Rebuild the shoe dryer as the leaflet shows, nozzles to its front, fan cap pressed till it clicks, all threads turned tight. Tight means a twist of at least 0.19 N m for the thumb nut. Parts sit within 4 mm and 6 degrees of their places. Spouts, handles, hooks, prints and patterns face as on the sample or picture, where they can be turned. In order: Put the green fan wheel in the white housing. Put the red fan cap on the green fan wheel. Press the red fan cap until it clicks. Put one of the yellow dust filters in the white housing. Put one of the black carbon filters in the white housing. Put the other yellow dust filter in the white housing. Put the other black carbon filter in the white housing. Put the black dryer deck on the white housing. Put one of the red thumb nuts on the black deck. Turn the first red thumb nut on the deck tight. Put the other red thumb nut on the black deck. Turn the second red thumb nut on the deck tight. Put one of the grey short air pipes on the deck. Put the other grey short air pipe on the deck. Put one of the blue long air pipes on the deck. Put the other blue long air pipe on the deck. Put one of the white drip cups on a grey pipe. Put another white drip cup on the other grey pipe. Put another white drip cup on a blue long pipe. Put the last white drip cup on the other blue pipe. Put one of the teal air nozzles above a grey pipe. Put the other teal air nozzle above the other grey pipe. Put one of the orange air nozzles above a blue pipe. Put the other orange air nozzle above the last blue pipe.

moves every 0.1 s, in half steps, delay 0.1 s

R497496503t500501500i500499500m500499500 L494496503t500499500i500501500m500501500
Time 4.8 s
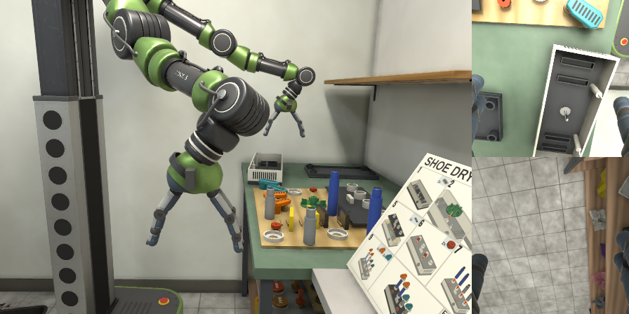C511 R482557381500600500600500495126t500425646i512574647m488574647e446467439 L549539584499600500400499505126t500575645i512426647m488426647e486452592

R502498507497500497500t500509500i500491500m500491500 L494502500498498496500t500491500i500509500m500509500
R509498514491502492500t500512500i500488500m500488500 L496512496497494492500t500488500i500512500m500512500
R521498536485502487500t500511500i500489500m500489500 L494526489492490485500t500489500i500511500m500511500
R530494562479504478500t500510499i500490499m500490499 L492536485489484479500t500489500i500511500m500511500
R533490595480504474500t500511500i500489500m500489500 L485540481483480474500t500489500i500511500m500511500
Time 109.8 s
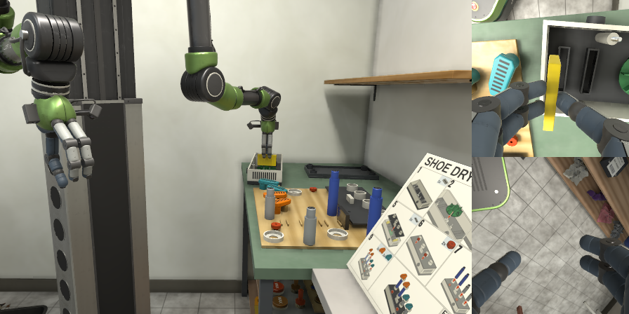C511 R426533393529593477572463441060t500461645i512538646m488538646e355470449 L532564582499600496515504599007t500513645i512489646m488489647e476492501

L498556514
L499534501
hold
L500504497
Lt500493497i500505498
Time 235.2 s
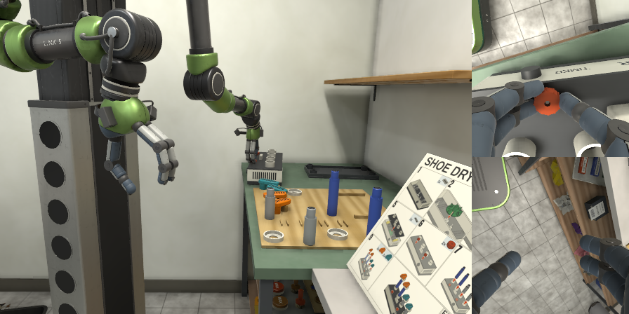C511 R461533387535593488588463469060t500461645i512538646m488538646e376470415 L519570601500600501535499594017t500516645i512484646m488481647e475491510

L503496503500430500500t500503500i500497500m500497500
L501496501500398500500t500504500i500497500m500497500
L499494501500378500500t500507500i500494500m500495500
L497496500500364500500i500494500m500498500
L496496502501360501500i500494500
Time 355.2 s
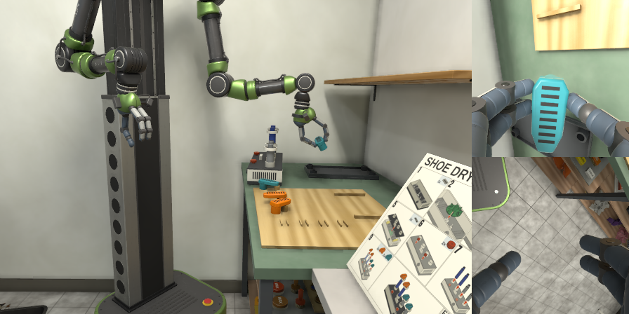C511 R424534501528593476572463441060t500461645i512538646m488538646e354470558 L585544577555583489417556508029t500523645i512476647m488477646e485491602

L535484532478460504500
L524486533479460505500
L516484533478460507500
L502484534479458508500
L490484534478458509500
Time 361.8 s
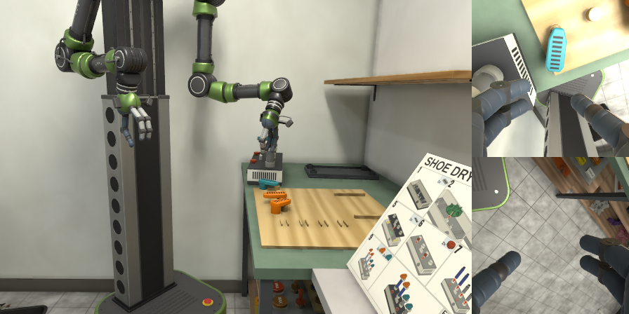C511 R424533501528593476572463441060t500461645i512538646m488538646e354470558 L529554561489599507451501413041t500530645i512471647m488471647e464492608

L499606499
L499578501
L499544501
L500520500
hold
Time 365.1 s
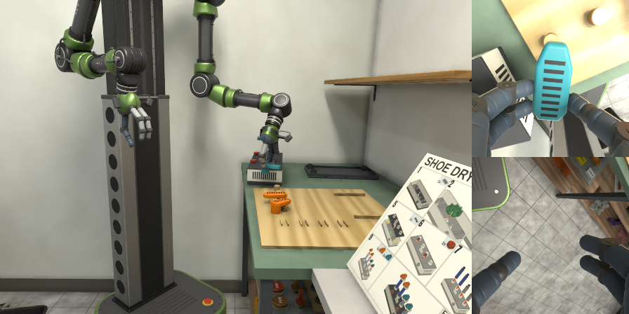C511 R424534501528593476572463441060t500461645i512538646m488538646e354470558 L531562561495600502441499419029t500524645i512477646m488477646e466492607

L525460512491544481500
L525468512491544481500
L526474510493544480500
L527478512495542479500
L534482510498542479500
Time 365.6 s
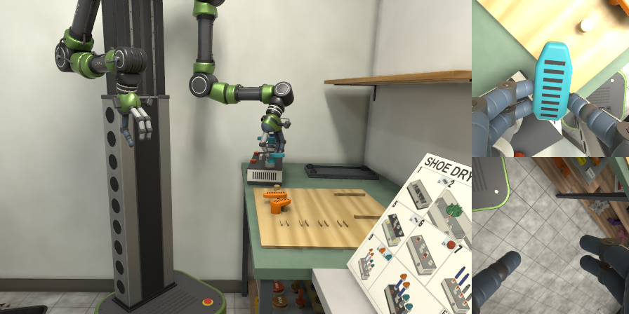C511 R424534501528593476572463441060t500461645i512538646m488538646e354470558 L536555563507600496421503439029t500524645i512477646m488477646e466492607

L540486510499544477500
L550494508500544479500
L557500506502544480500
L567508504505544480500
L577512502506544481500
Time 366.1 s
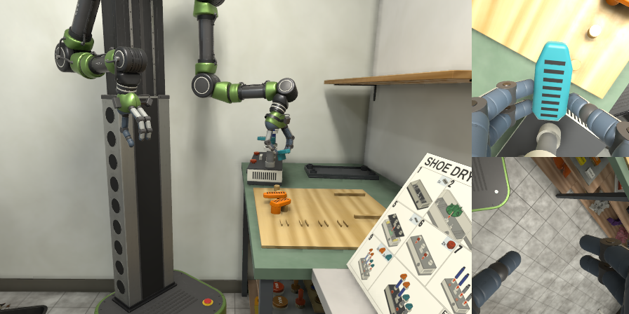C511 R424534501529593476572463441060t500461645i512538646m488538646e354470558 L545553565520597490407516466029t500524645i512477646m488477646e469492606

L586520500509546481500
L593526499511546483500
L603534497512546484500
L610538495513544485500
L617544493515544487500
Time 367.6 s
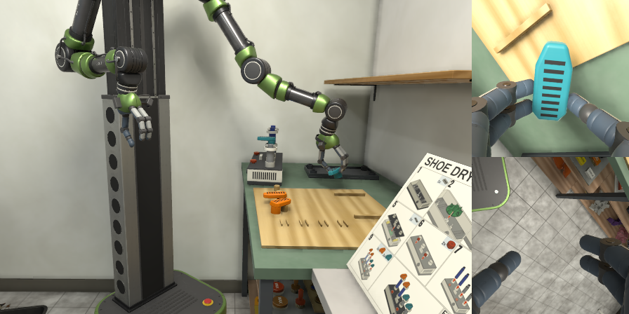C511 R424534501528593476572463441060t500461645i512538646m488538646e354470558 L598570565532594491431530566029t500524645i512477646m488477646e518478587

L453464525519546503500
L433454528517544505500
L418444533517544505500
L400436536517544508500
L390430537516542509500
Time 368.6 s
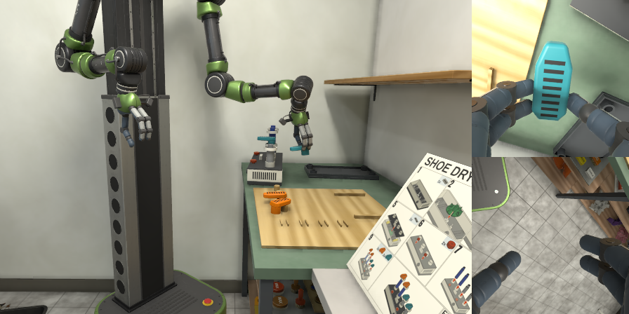C511 R424534501528593476572463441060t500461645i512538646m488538646e354470558 L563547578518598496483507598029t500523645i512477646m488477646e476492603

L374434540510540512500
L377442539509540514500
L387456535508538512500
L420488525505526510500
L455518513503514506500
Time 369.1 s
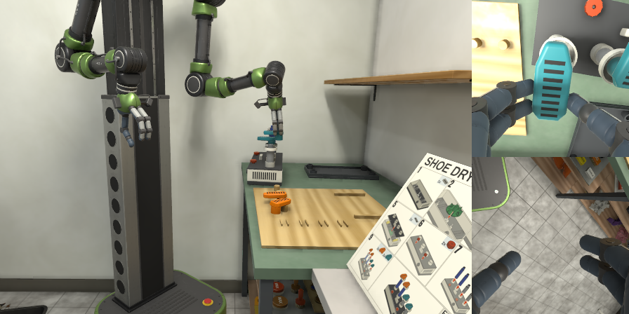C511 R424534501528593476572463441060t500461645i512538646m488538646e354470558 L540536585510599498508501600029t500523645i512477646m488477646e459491612

L485526505
hold
hold
L500502500
hold
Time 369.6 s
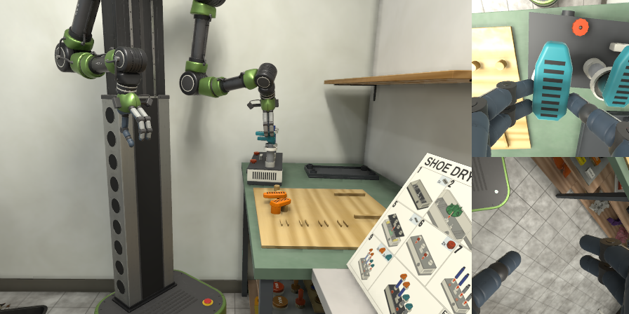C511 R424534501528593476572463441060t500461645i512538646m488538646e354470558 L534538587508600499514500599029t500523645i512477646m488477646e455490615

hold
L500508500499500499500
L500514500496500499500
L501514499
L500510500
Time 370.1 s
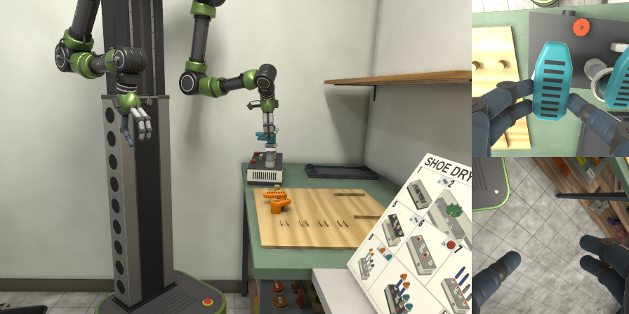C511 R424534501529593476572463441060t500461645i512538646m488538646e354470558 L534540587508600498514501599029t500523645i512477646m488477646e454490616

L500508500499500499500
L499512499
L499514499
L500516500
L500512500
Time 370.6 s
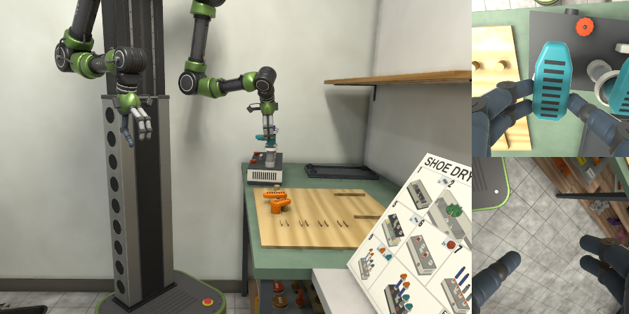C511 R424533501529593476572463441060t500461645i512538646m488538646e354470558 L534542587509600497514502599029t500523645i512477646m488477646e454490616

hold
hold
hold
L500518500t500479492i500519493m500518494
L500530500t500478492i500520493m500519494
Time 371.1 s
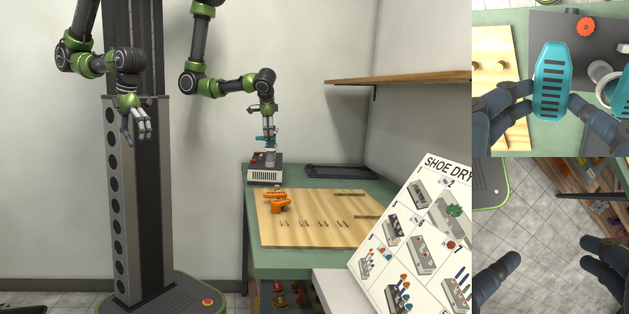C511 R424534501529593476572463441060t500461645i512538646m488538646e354470558 L534543587509600497514502599029t500523644i512477646m488477646e454490616

L500542500
L500546500
L500536500
Lt500477491i500519494
hold
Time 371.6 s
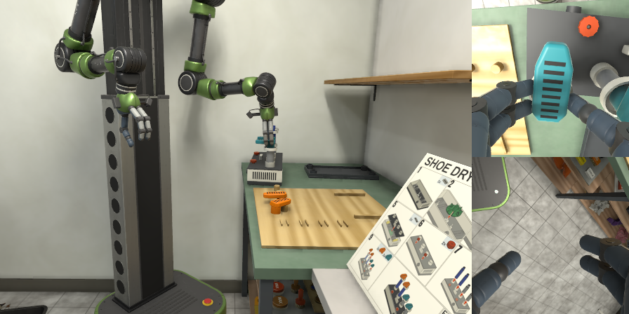C511 R423534501529593476572463441060t500461645i512538646m488538646e354470558 L534547587510599497514502599029t500523644i512478646m488477646e454490616

L500526500
hold
hold
L500516500t500488497i500510498m500510498
L500510500t500500501i500501500m500501500
L500504500t500501500i500499500m500499500
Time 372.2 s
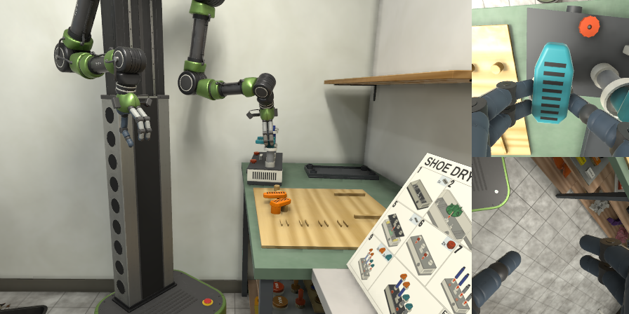C511 R423534501529593476572463441060t500461645i512538646m488538646e354470558 L534548587510599497514502599029t500524644i512478646m488477646e454490616

L500494500t500502500i500497500m500497500
L500474500t500503499i500496500m500496500
L500456500500502500500t500508500i500490500m500491500
L502438491500508500500t500515500i500486500m500487500
L505432480503518500500t500512501
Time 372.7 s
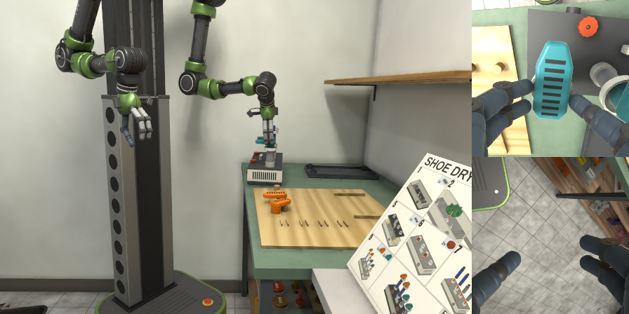C511 R424533501528593476572463441060t500461645i512538646m488538646e354470558 L534545587509600497515502599039t500528644i512473646m488472646e454490616

L511448464503530500500
L516472453504540501500
L519496444504546501500
L519508441504548501500
L520514440503548500500
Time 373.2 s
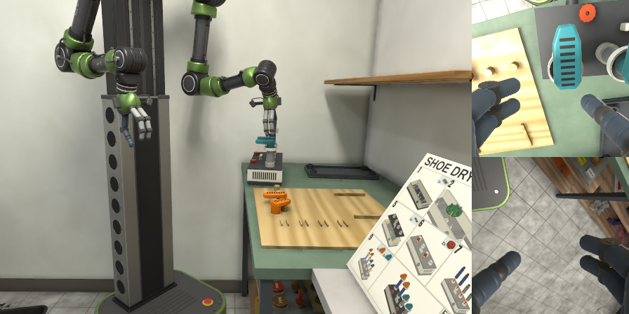C511 R424533501528593476572463441060t500461645i512538646m488538646e354470558 L537536578508600498538499593062t500540645i512462646m488462646e459491615

L517520440503548500500
L516522438503548500500
L513524439503548500500
L510522439503548500500
L509522437503548500500
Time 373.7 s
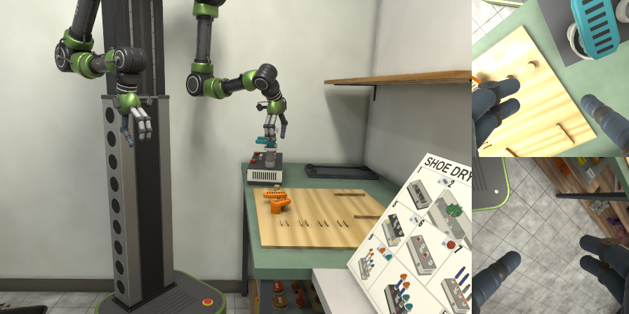C511 R424533501528593476572463441060t500461645i512538646m488538646e354470558 L540541566506600498567497574062t500540645i512461646m488462646e463491613

L504522439503548500500
L499524439503548500500
L493524439503548500500
L490522440501548501500
L487522440501550501500
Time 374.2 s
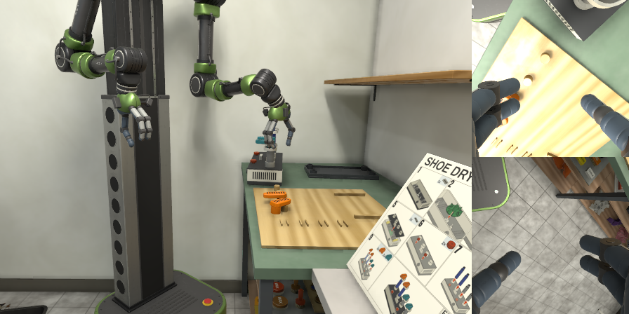C511 R424533501528593476572463441060t500461645i512538646m488538646e354470558 L541546553506600499588496547062t500540645i512461646m488461646e467492611

L485522440501550501500
L482522440501550501500
L479522440501548501500
L479522440500548500500
L479524440500548500500
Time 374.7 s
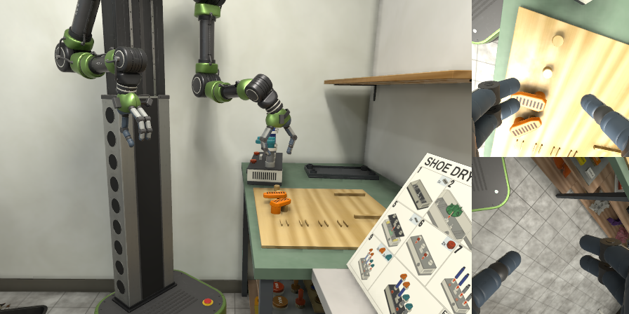C511 R424534501528593476572463441060t500461645i512538646m488538646e354470558 L537550540504600499599496513062t500540645i512461646m488461646e469492609

L480524439501548501500
L483524438501548501500
L486524436501548501500
L489524435501548501500
L491526432501548501500
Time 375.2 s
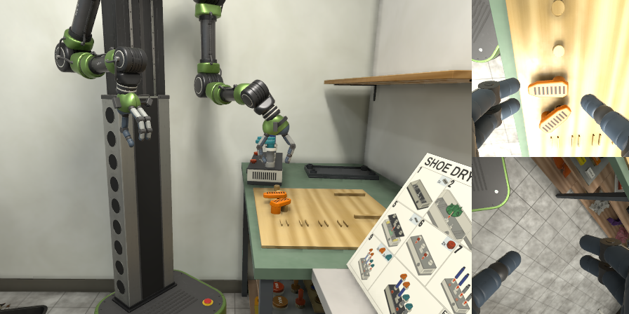C511 R424534501528593476572463441060t500461645i512538646m488538646e354470558 L534555529503600499598497482062t500540645i512461646m488461646e471492606

L494526429500548503500
L497526429499548501500
L498526428499548501500
L500528426499550501500
L501532425500548503500
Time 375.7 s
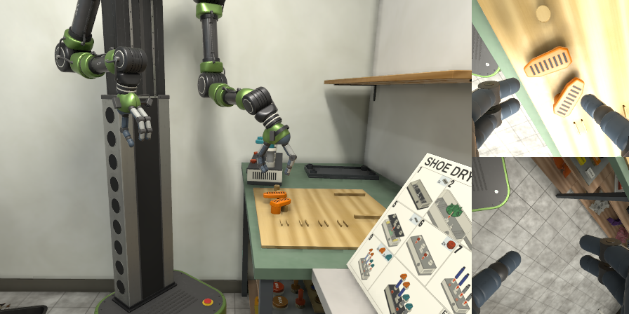C511 R424534501528593476572463441060t500461645i512538646m488538646e354470558 L533561513501600500584499446062t500540645i512461646m488461646e477492596

L501536428500546503500
L501540433501542501500
L501546452500532500500
L500546473
L500534492
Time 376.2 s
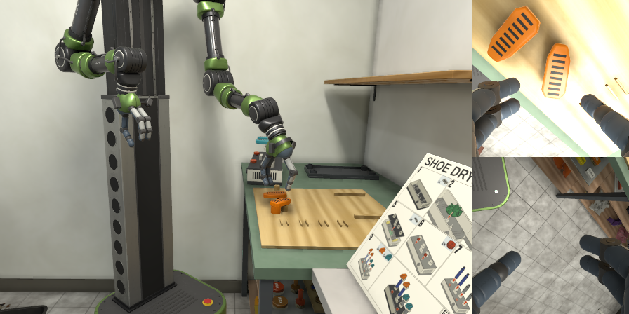C511 R424534501528593476572463441060t500461645i512538646m488538646e354470558 L533569499500600501565500424062t500540645i512461646m488461646e482489584

L500518500
hold
hold
hold
L499514501499502501500t500496500i500504500m500504500
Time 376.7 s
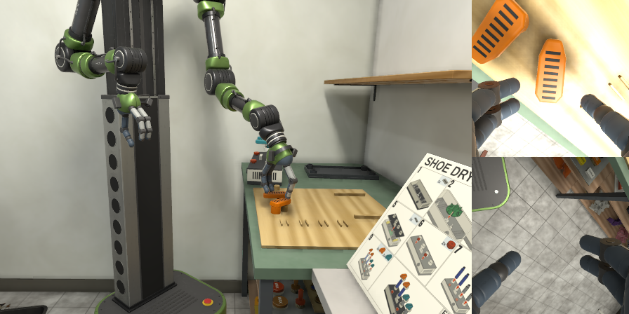C511 R424534501528593476572463441060t500461645i512538646m488538646e354470558 L533573498500600500564500423062t500540645i512461646m488461646e483489584

L497528503t500495500i500505500m500505500
L497540503
L499540501t500495500i500505500m500505500
L500532500t500495500i500505500m500504500
L500520500t500495500m500504500
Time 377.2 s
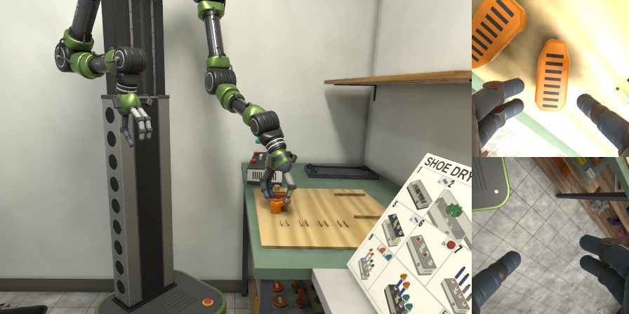C511 R424534501528593476572463441060t500461645i512538646m488538646e354470558 L533578499499600500563500422052t500535645i512466646m488466646e484488582

L499510501t500495500i500504500m500504500
L499504501t500495500i500504500m500504500
Lt500495500i500504500m500504500
Lt500496500i500504500m500504500
L500500503t500496500i500504500m500504500
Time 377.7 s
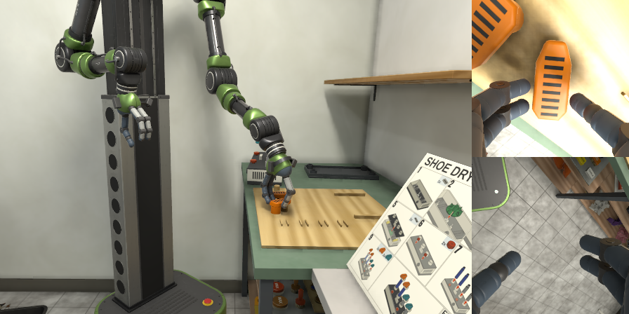C511 R424534501528593476572463441060t500461645i512538646m488538646e354470558 L533581498500600499563500422037t500527645i512473646m488472646e485488580

Lt500496500i500504500m500504500
Lt500496500i500504500m500504500
L499502501t500500501i500499500m500499500
Lt500494498i500504499m500504499
L499498501t500487496i500509498m500509498
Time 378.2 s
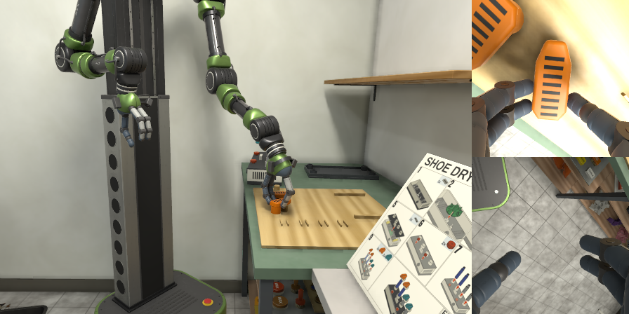C511 R424534501528593476572463441060t500461645i512538646m488538646e354470558 L533581498500600499563500422033t500525646i512475646m488474646e485488580

L499482501t500482493i500513496m500513496
L499462501t500484494m500513496
L500428503t500484494i500514496m500514496
L503404508500498500500
L518396533500488500500
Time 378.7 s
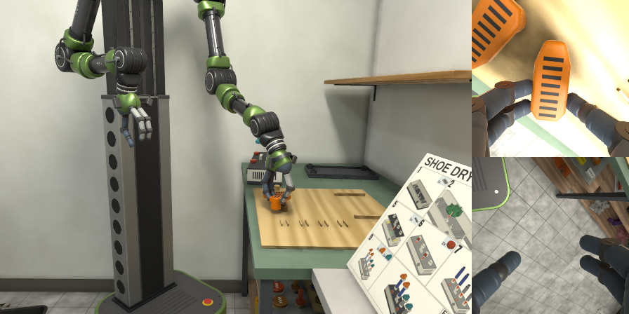C511 R424534501528593476572463441060t500461645i512538646m488538646e354470558 L533577498500600500563500422029t500522645i512476646m488475646e484489583

L535410562500476500500
L554444592501464501500
L564476610501458501500
L569502617501454501500
L570516619501452501500
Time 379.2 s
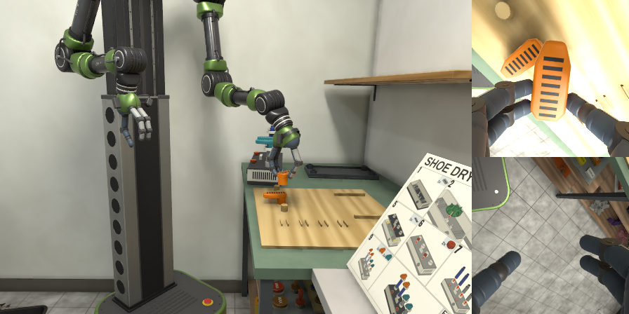C511 R424534501529593476572463441060t500461645i512538646m488538646e354470558 L542561513499600499577500437029t500522645i512476646m488475646e479491595

L567520616501452501500
L565516616503452500500
L559508616503452500500
L556496616503452500500
L552484615503452500500
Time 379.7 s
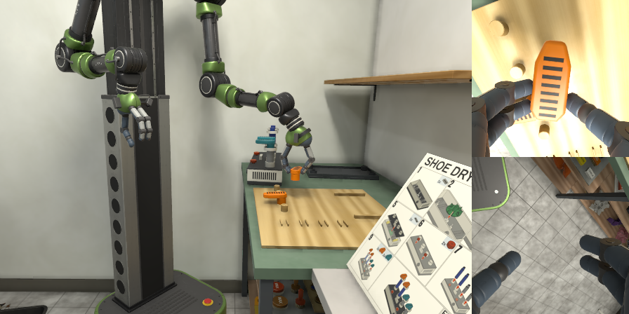C511 R424534501528593476572463441060t500461645i512538646m488538646e354470558 L554564535498600499593502463029t500522645i512476646m488475646e477492600

L548474614503452500500
L545462614503452500500
L542450614503452500500
L539438614503452500500
L533428615503452500500
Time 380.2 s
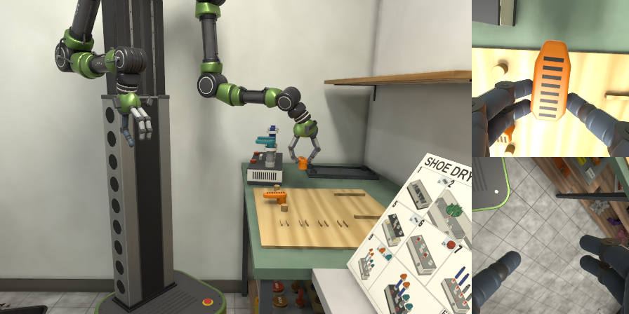C511 R424534501528593476572463441060t500461645i512538646m488538646e354470558 L565558559498600500600502497029t500522645i512476646m488475646e475492603

L528420615503452500500
L522418615501452501500
L514418615501452501500
L505422616503454503500
L495430618504454501500
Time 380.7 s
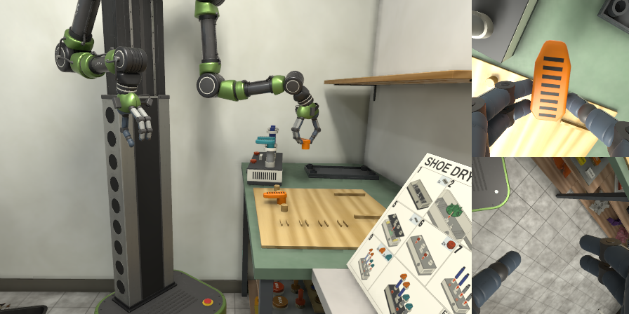C511 R424534501528593476572463441060t500461645i512538646m488538646e354470558 L571541585497600499594503535029t500522645i512476646m488475646e474492604

L487436618504452501500
L478444616504452501500
L471450615504452501500
L463458612504452501500
L455466611503452503500
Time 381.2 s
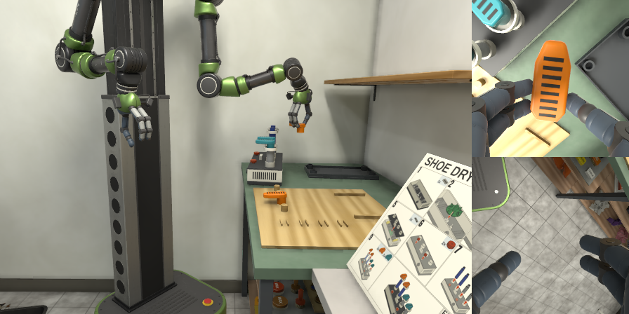C511 R424534501528593476572463441060t500461645i512538646m488538646e354470558 L568529609496600500577503564029t500522645i512476646m488475646e472492605

L450472608503452503500
L445476604503452503500
L444480600504452501500
L442484599504452501500
L443486597504452501500t500485495m500515496
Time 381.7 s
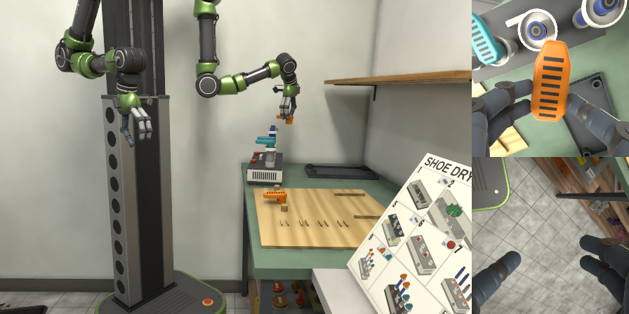C511 R424533501528593476572463441060t500461645i512538646m488538646e354470558 L557524631496600500550503586029t500522645i512476646m488475646e469492604

L443490597504452501500
L446494592504454501500
L451502583504458501500
L464516560503470503500
L479530535
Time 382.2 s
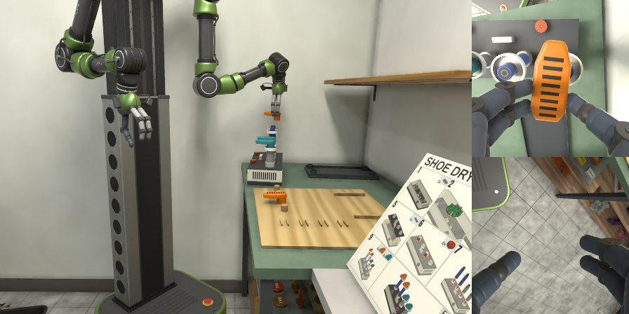C511 R424533501528593476572463441060t500461645i512538646m488538646e354470558 L546523650495600500520501598029t500522645i512476646m488475646e468492604

L491528513501494501500
hold
hold
hold
hold
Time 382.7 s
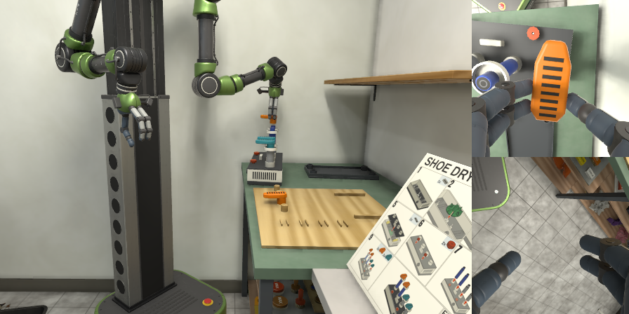C511 R424533501528593476572463441060t500461645i512538646m488538646e354470558 L544527653494600500515500599029t500522645i512476646m488475646e468492603

L500508503497498497500
L499514504493496496500
L499516504493496496500
hold
L499508501
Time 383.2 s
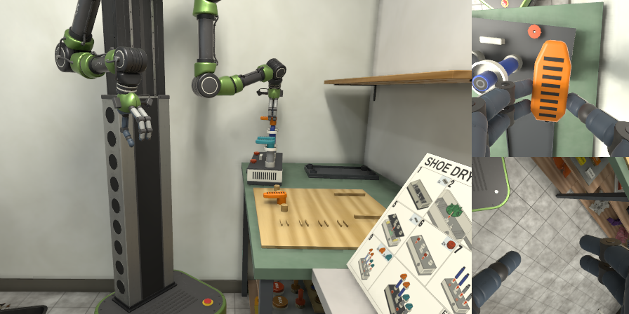C511 R424533501528593476572463441060t500461645i512538646m488538646e354470558 L544529654496600497513503599029t500522645i512476646m488475646e468492603

L500510500
L499514499
L499516499
hold
hold
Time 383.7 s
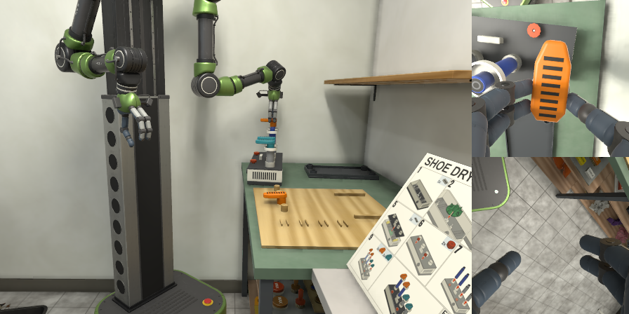C511 R424533501529593476572463441060t500461645i512538646m488538646e354470558 L544531654497600497513503599029t500522645i512476646m488475646e467492603

hold
L500520500t500483494i500516495m500517495
L500532500t500479492i500519493m500520493
L499544499i500520493
L499548499
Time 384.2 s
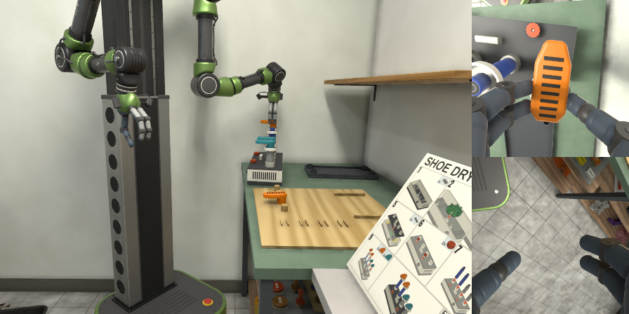C511 R424534501529593476572463441060t500461645i512538646m488538646e354470558 L544534654497600497513503599029t500522645i512477646m488476646e467492603

L499538499
L499528499t500477491i500518495m500518495
hold
L500526500499500501500
hold
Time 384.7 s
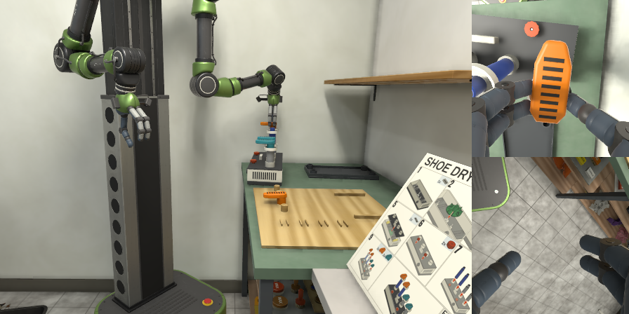C511 R423534501529593477571463441060t500461645i512538646m488538646e354470558 L544536654498600498513503599028t500522644i512476646m488475645e467492603

L499526499
L499522499t500489497i500510498m500510498
L499514499t500501500i500501500m500501500
L499508499t500502500i500499500m500499500
L500496500t500502500i500498500m500498500
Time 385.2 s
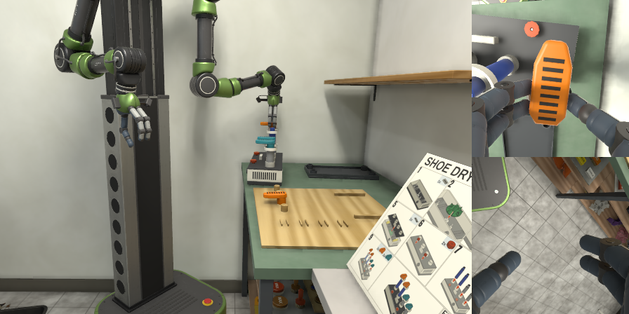C511 R424534501529593476572463441060t500461645i512538646m488538646e354470558 L544537654497600497513503599032t500524644i512475646m488474646e466492603

L500480500t500503500i500497500m500497500
L499462499t500509501i500492500m500492500
L501442490t500515501i500487500m500487500
L507424477m500490500
L520430448500500497500m500494501
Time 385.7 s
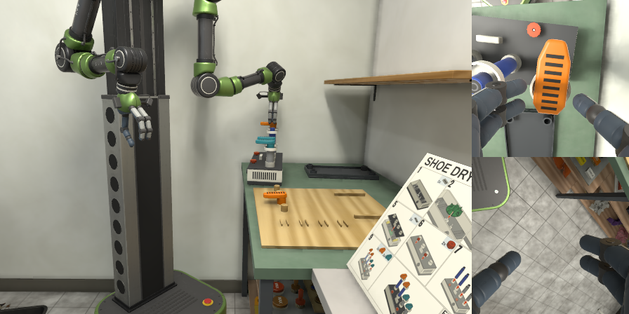C511 R424533501528593476572463441060t500461645i512538646m488538646e354470558 L545529653497600497513503599056t500537645i512464646m488463646e467492603

L537456415500502497500t500504500
L549492387500502497500
L554518373500502497500
L551534370500502497500
L545542368500502494500
